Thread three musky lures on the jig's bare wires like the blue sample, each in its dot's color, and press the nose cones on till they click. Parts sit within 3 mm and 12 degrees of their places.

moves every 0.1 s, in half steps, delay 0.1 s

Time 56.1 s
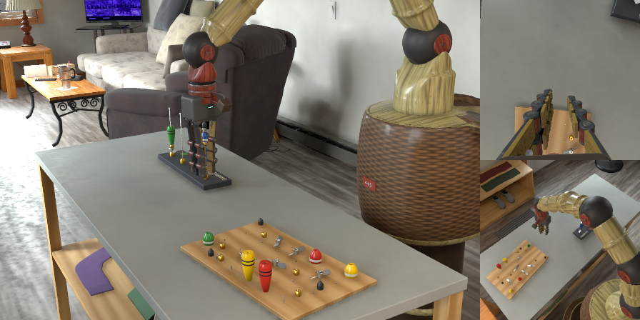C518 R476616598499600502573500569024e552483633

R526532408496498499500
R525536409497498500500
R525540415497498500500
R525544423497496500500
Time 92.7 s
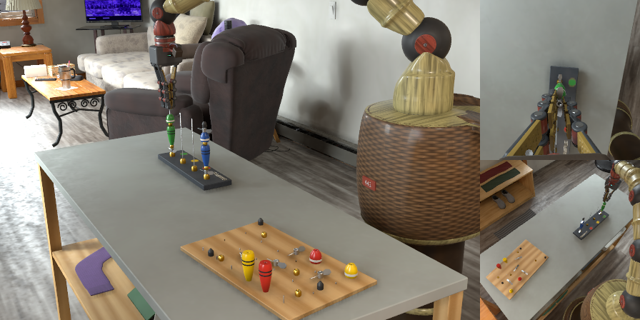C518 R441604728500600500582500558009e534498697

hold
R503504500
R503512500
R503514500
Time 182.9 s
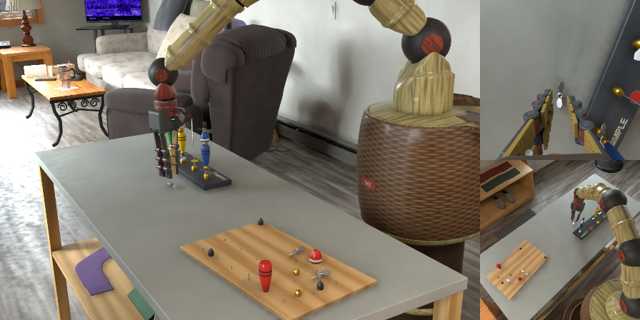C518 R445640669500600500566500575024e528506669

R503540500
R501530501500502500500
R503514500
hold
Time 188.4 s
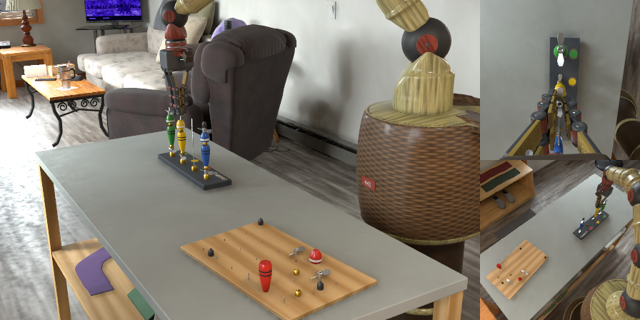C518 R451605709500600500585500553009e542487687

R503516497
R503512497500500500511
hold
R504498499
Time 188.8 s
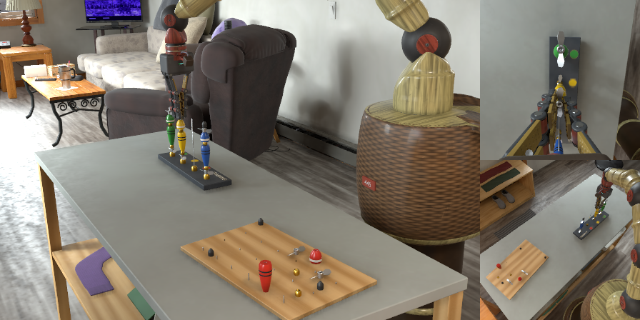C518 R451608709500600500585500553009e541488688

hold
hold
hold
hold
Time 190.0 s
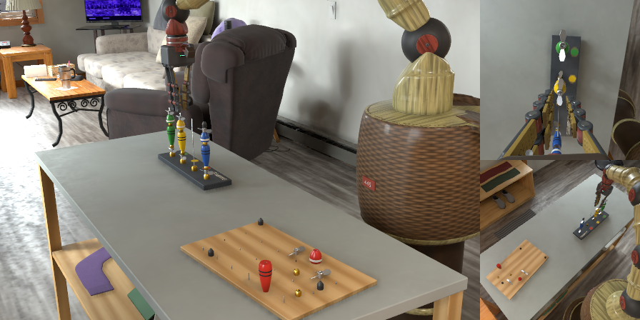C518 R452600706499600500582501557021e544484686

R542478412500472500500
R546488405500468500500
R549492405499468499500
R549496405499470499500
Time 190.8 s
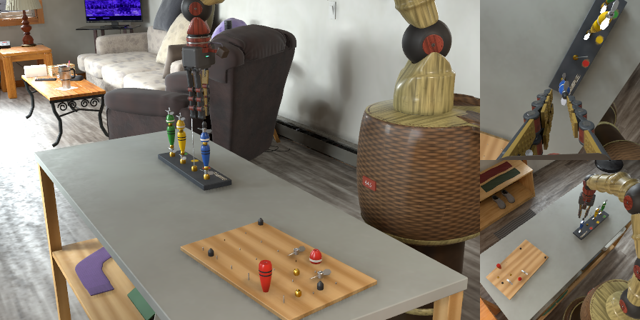C518 R471597667499600500549500587024e558470668

R547506404500470500500
R547506404499470499500
R547506406499470499500
R547508406499468499500
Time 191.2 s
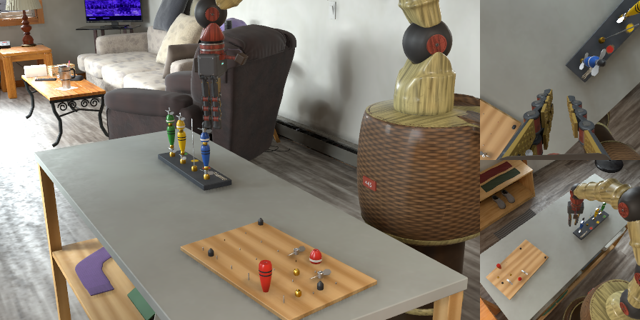C518 R481599646500600501528499596024e564467660

R547508406499468499500
R547510406497470500500
R546510408497470500500
R547512409499470499500
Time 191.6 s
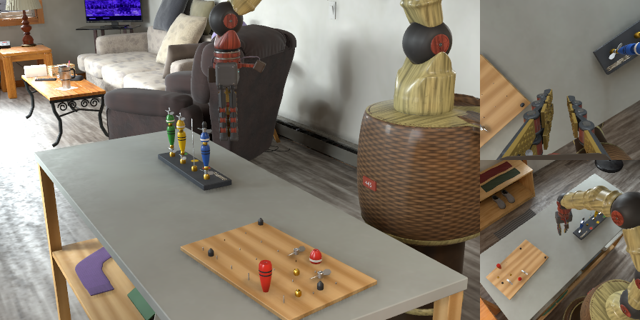C518 R491602626499600501504499600024e568466651

R545512406499468499500
R545514406499468499500
R545516409497470500500
R546518411497470500500
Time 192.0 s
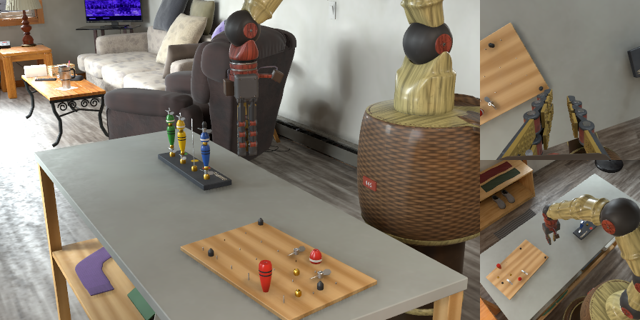C518 R501605605500600501481499598024e571467642

R546520411499468499500
R545522409499468499500
R543524411497470500500
R543530413497470500500
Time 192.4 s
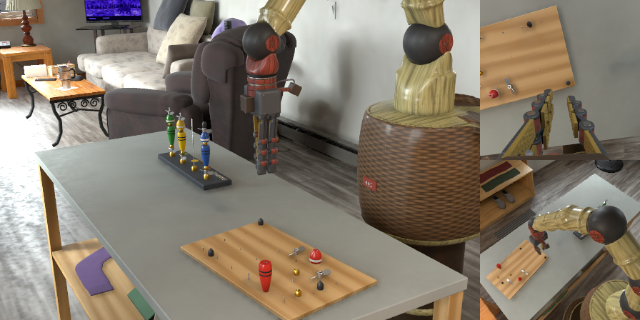C518 R510610585500600501458499591024e573470631

R543534416497470500500
R543540419499468499500
R540546419499468499500
R535554428497470500500
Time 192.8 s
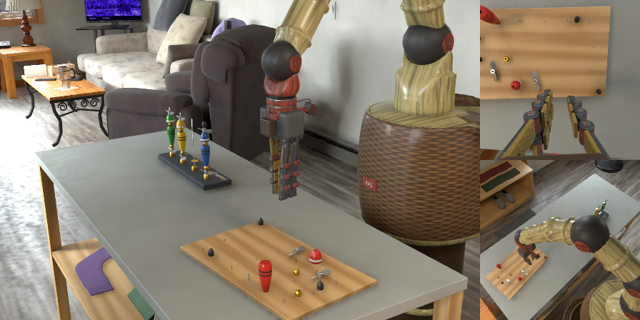C518 R520619566500600501438499579024e574476620

R529560439497474500500
R521558462497478500500
R513552479497482500500
R506538491497490500500
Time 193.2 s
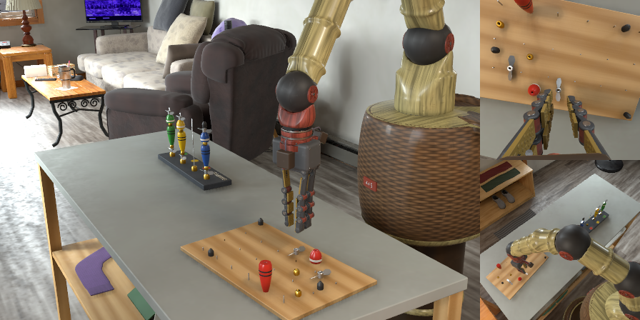C518 R525632554500600501425499566024e573485608

R501524499497496500500
R501510501
hold
hold
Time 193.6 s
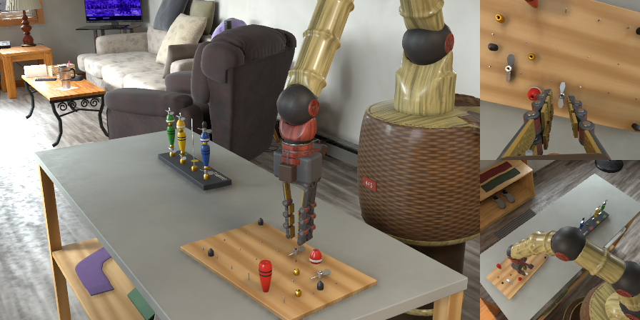C518 R526637553500600500423500563024e571489606

hold
hold
R500498503
R497498506
hold
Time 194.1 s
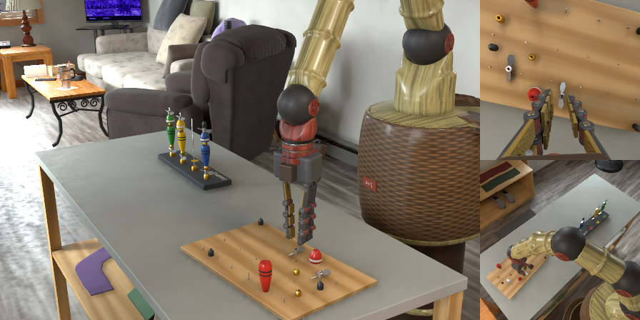C518 R526637553500600500423500563024e571489606

hold
hold
R501514504
R501532504500502500500
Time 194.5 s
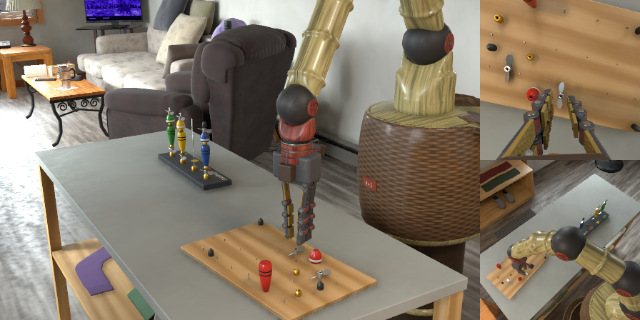C518 R525638553500600500423500563024e571489606

R501538504
R499528501
R500512503
R501500504
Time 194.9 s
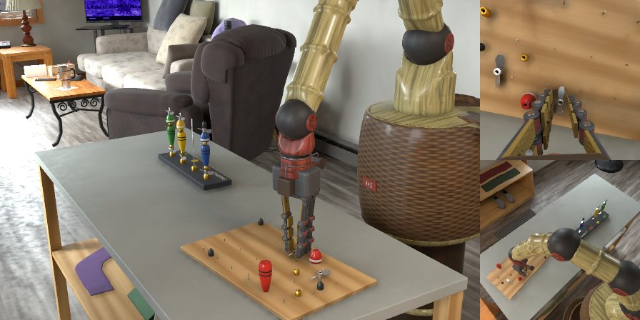C518 R525645553500600500423500564024e568494603

hold
R501496504500500500476
hold
hold
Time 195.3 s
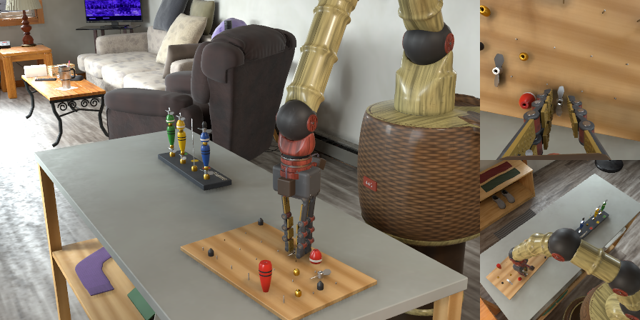C518 R525645554500600500423500564024e568494603

hold
hold
hold
hold
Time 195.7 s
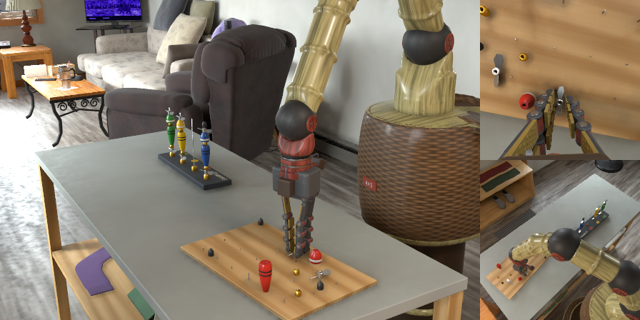C518 R525645553500600500423500564013e568494603

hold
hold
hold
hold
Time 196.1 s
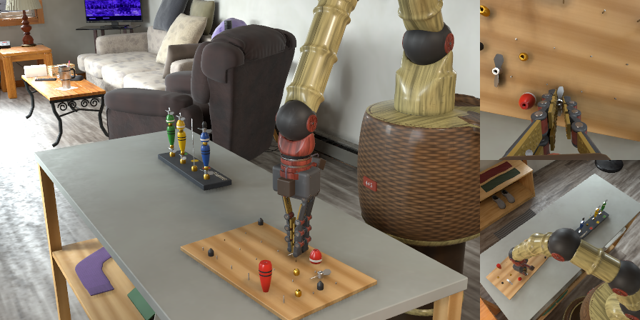C518 R525645553500600500423500564009e568494603

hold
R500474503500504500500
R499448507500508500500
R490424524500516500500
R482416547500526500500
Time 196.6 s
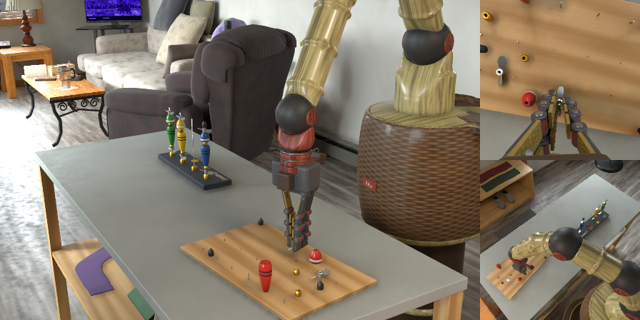C518 R525640554500600500425500566009e570491605

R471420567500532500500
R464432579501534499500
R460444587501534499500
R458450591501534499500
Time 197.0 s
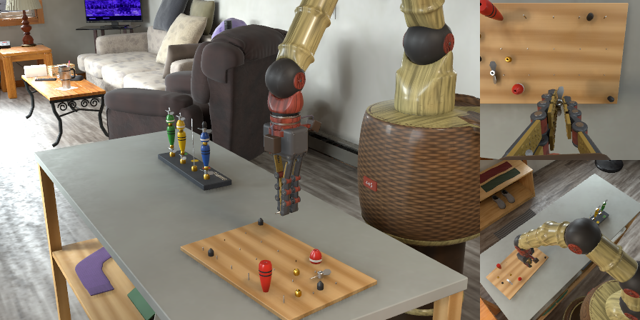C518 R519624567500600499441500581010e571479617

R460456595503534500500
R458458596501534501500
R457462598501534501500
R457466598503534500500
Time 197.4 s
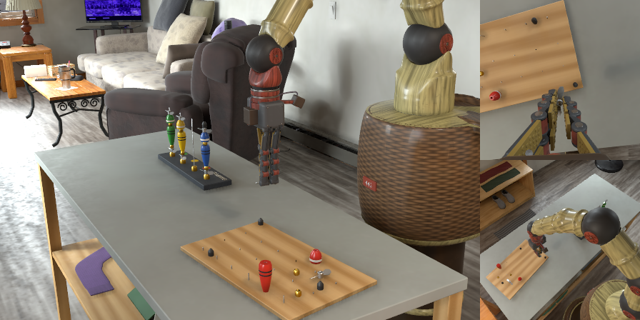C518 R510615586500600499464501593009e571472630

R455468599503534500500
R454470598500534500500
R454470601500534500500
R455472602503534500500
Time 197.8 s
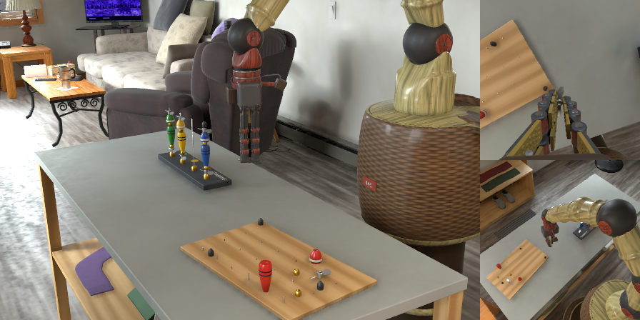C518 R500608607500600499488501599009e570469641

R454474601503532500500
R455476599503532500500
R455478599501534501500
R454478601501534501500
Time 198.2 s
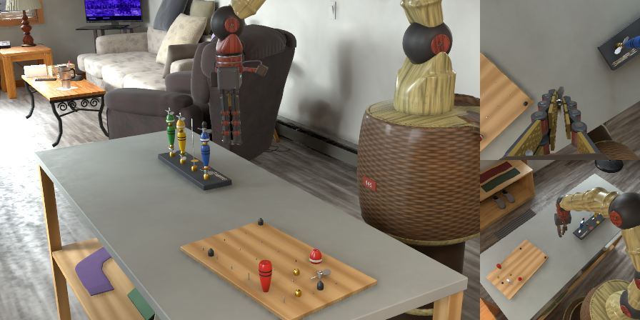C518 R490603628501600499513501599009e567467651

R454478601501534501500
R455478599503534500500
R455480599503534500500
R454482601501532501500
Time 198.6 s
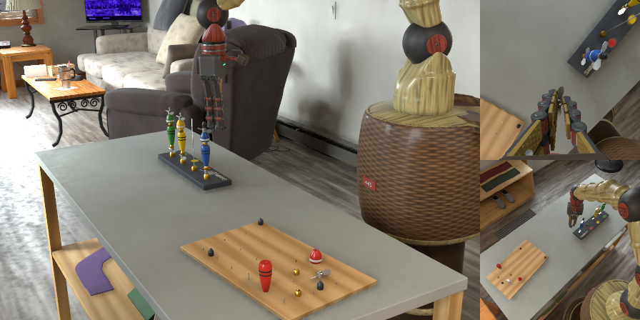C518 R480599650500600499538501592009e564468660

R455484599501532501500
R457486598501534501500
R458490596503534500500
R460496592503530500500
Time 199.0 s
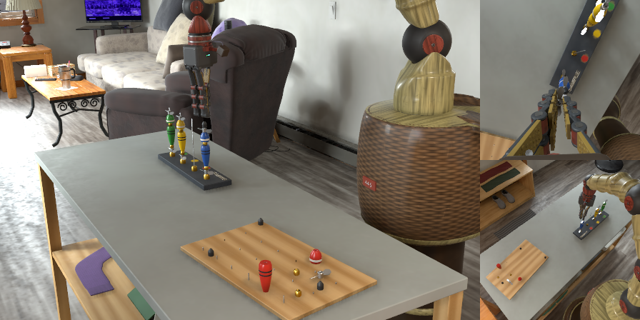C518 R470596671500600499560501580009e558470670

R467504577501526501500
R475510557501520501500
R486514534501512501500
R494516517
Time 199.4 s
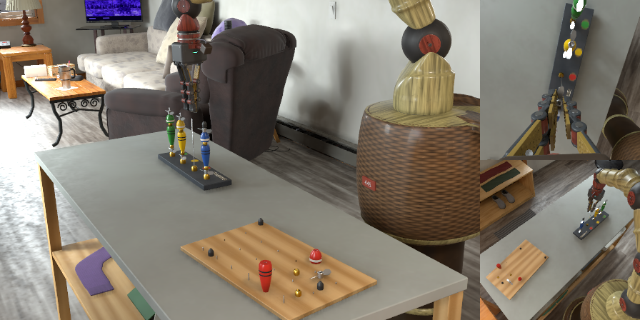C518 R462597689501600499575500567009e552476677

hold
R503500500
hold
hold
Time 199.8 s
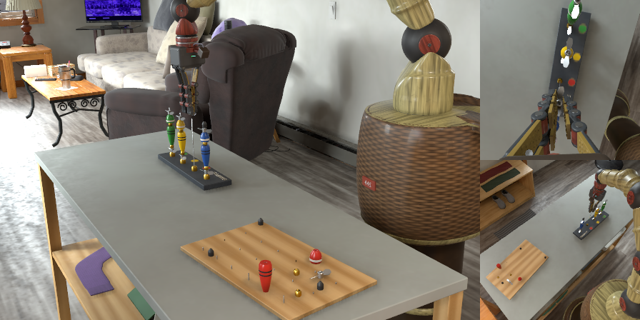C518 R461600691500600500576500565009e550477678

hold
hold
R504496496
R506496494
hold
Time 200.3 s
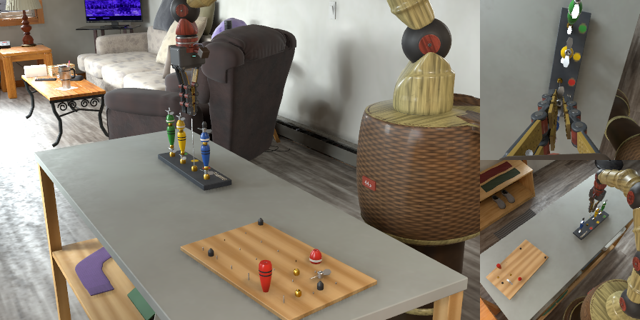C518 R461600691500600500576500565009e550477678

hold
hold
R503500500
R503504500500496500500
R504506499500492500500
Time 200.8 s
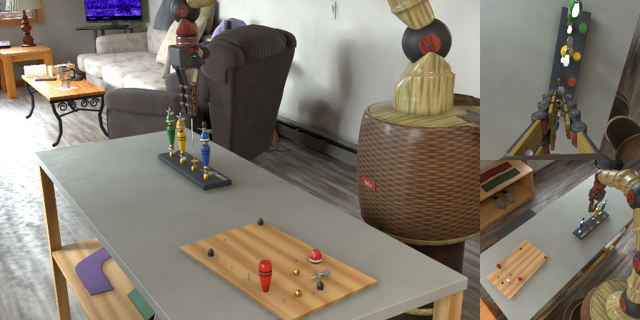C518 R461600691500600500576500565009e550477678

R503506497501492501500
R503508497
R503508500
R503508500
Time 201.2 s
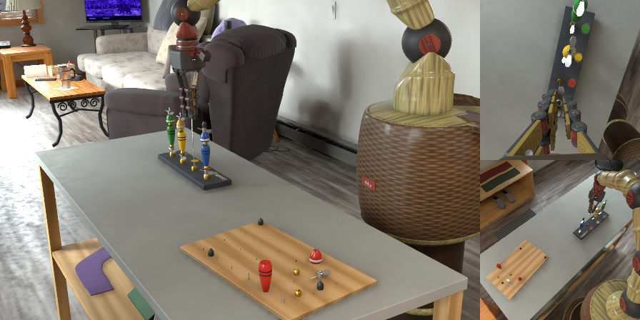C518 R461602690500600500573500569009e550478678

R503506500
R504504499
hold
hold
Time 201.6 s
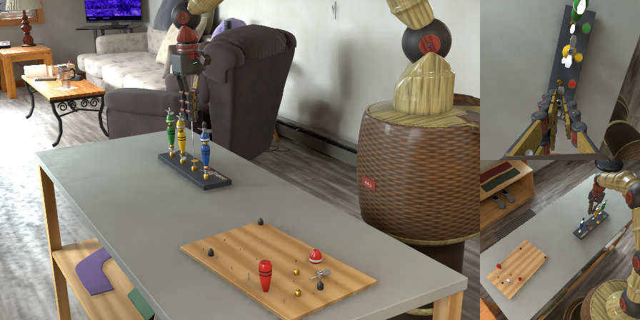C518 R461604691500600500573500569009e549479678

hold
R501516499
R501540499
R503560497
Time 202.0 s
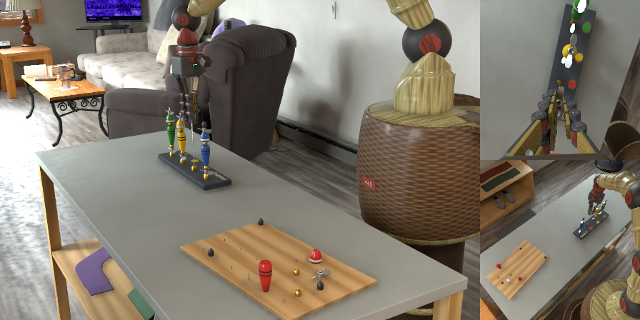C518 R461607691500600500573500569009e548480678

R504568499
R504570499
R503570497
R503564497
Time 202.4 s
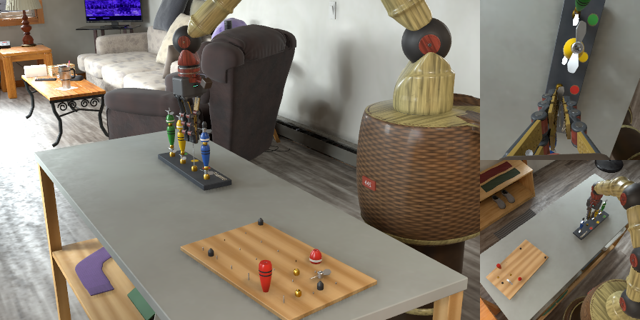C518 R461623691500600500573500569009e543487679

R504560499
R504546499
R504532499499500501512
R503514497
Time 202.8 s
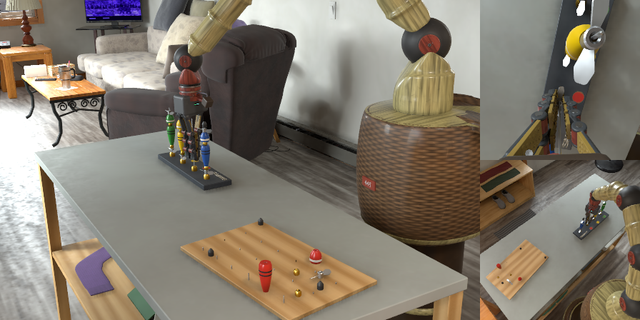C518 R461635691500600500573500569009e538494680

R504502499500500500500
hold
hold
hold
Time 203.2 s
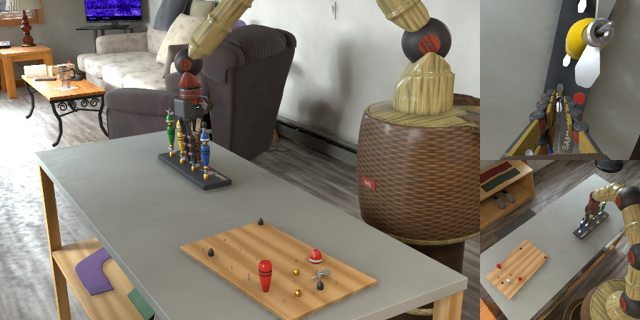C518 R461636690500600500573500569016e537496680

hold
hold
hold
R501472499
R501446499
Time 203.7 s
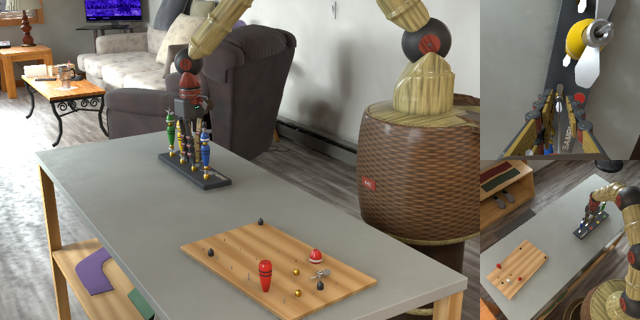C518 R461636691500600500573500569021e537496680

R501418499
R504406499
R501394499
R501392499
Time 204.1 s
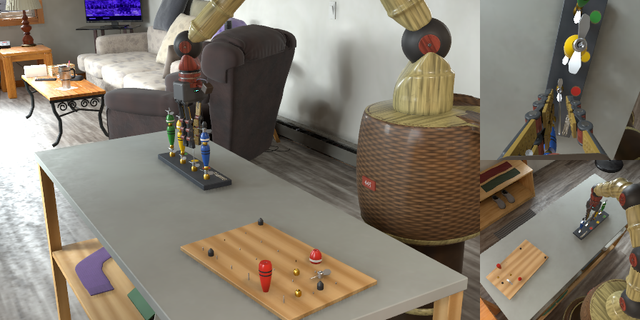C518 R461621690499600500573500569021e543487679

R503406494
R507424484
R518448456
R526464428
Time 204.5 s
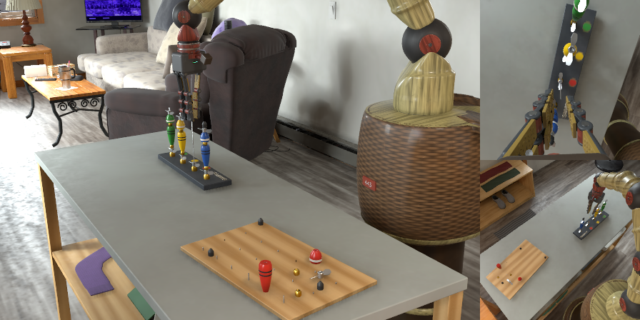C518 R462602689499600500573500569021e550478677

R532476408
R535482399500502500500
R539488398
R538490399
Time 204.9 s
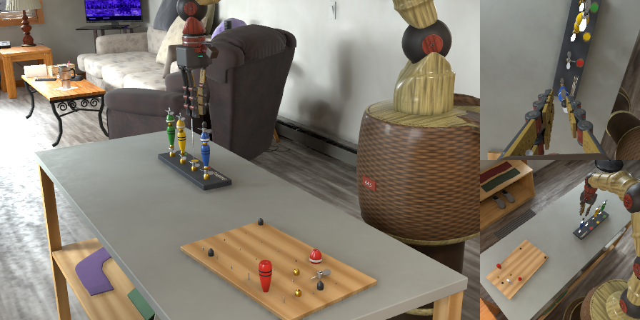C518 R468597671499600500573500568021e557472669

R536494398
R536496398499502499500
R536496398
R539498398
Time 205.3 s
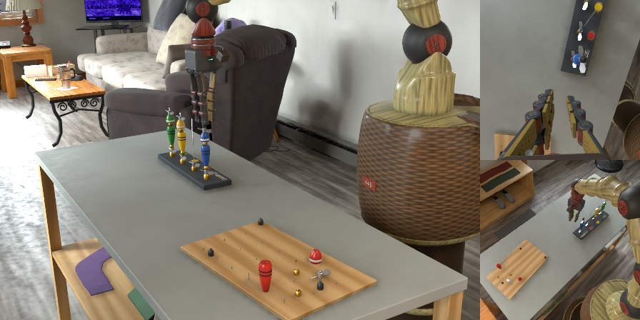C518 R475596649499600501574500568021e562469660

R538500399
R536500398
R536500398497502500500
R535502399
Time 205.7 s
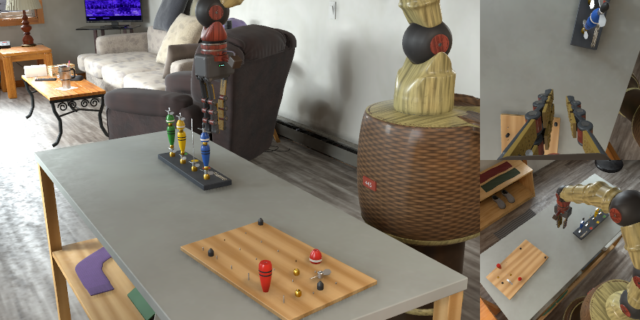C518 R483596626500600501574500567021e566468650

R536502401
R536502401
R536502401499502499500
R536504401
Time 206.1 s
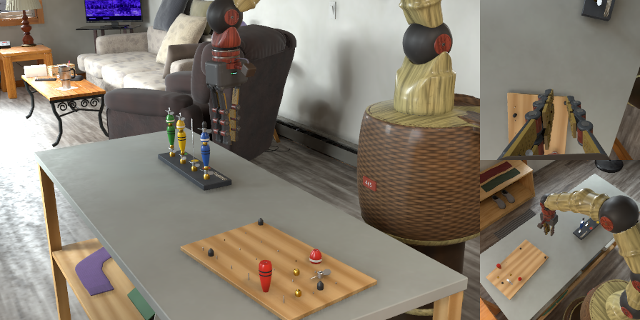C518 R490598604500600500574500567021e568468641

R533504401
R533506401
R535508402
R536510404499502501500
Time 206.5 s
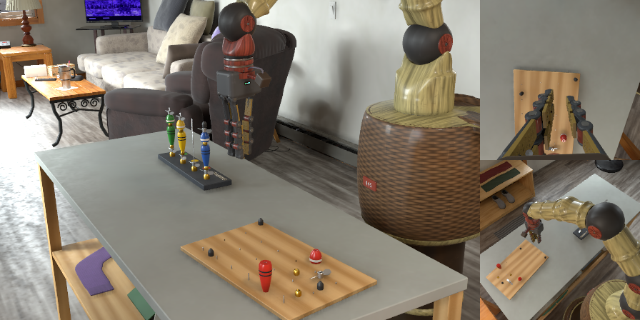C518 R498599582500600501575499566021e570471630

R536510404
R535512402
R535516402
R533520404
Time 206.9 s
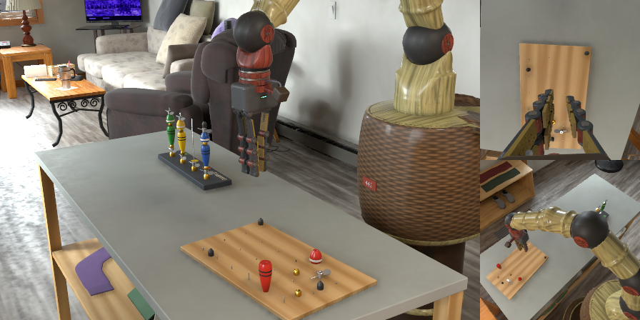C518 R505602560499600501576500565021e571476619

R535522405497502500500
R535526408
R533532409
R532538411
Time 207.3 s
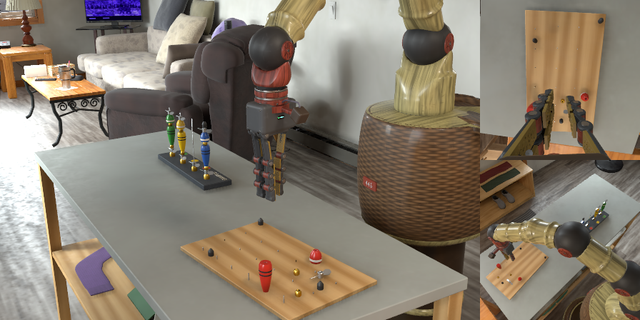C518 R513608538500600501576500565021e572484606

R532546414497502500500
R529554419
R525564432
R519570446
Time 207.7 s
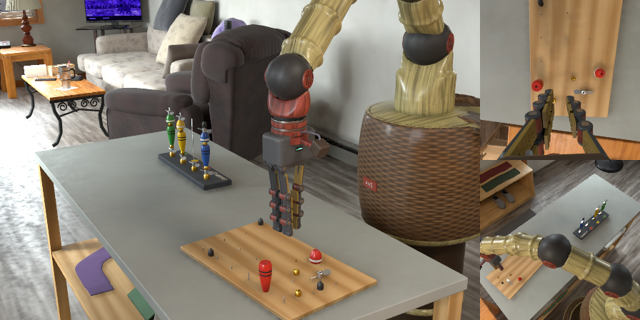C518 R519618519500600501577500564021e572496593

R514568466
R508558483
R504540496
R501526501
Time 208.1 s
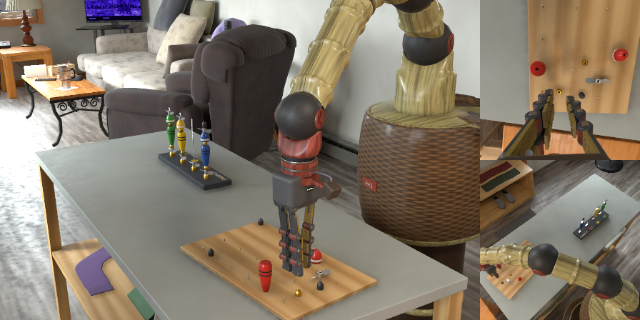C518 R522633509500600501577500564021e571509585

R500510503
hold
hold
hold
